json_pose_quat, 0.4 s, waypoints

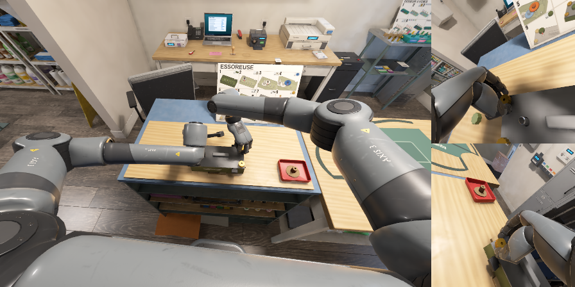R 532 -65 84, 0 0 -100, -81 -59 0, 20, tips 16 26 124, 25 63 125, 6 62 126, -13 40 66. L 525 138 84, 0 1 -100, -88 -47 0, 20, tips 17 -26 124, 25 -63 126, 6 -63 125, -13 -40 67. Base. Head 6 53. Camera 124 8 642, 60 6 -80, 10 -99 0
{"right": {"position": [0.532, -0.065, 0.084], "rotation": [0.001, 0.890, -0.455, 0.002], "gripper": 0.020, "thumb": [0.016, 0.026, 0.124], "index": [0.025, 0.063, 0.125], "middle": [0.006, 0.062, 0.126], "ring": [-0.013, 0.040, 0.066]}, "left": {"position": [0.525, 0.138, 0.084], "rotation": [0.002, -0.858, 0.514, 0.001], "gripper": 0.020, "thumb": [0.017, -0.026, 0.124], "index": [0.025, -0.063, 0.126], "middle": [0.006, -0.063, 0.125], "ring": [-0.013, -0.040, 0.067]}, "base": [0.000, 0.000, 0.000], "head": [0.105, 0.927]}

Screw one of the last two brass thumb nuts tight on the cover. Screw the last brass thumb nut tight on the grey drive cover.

{"right": {"position": [0.533, -0.064, 0.084], "rotation": [0.000, 0.830, -0.558, 0.001], "gripper": 0.002, "thumb": [0.018, 0.046, 0.119], "index": [0.024, 0.055, 0.122], "middle": [0.006, 0.057, 0.122], "ring": [-0.013, 0.040, 0.063]}, "left": {"position": [0.524, 0.138, 0.083], "rotation": [0.001, -0.790, 0.612, 0.003], "gripper": 0.002, "thumb": [0.018, -0.044, 0.119], "index": [0.024, -0.050, 0.122], "middle": [0.006, -0.055, 0.121], "ring": [-0.013, -0.040, 0.064]}}
